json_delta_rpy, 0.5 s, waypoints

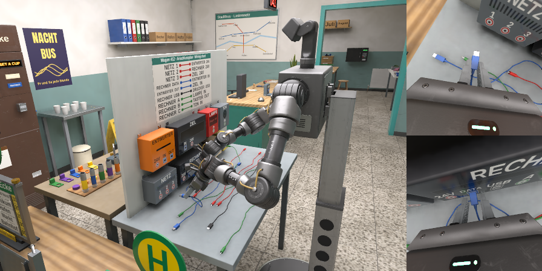R 601 121 924, 61 0 -79, 0 -100 0, 27. L 478 381 950, 59 15 -79, 24 -97 -1, 15. Base. Camera -155 1329 1622, 47 -83 -32, -87 -48 -3

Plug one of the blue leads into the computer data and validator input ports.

{"right": {"position": {"x": -72.8, "y": -14.9, "z": 34.3}, "rotation": {"roll": -0.2, "pitch": -0.4, "yaw": -0.4}}, "left": {"position": {"x": 0.1, "y": -0.2, "z": 0.1}, "grip": 0.00}}
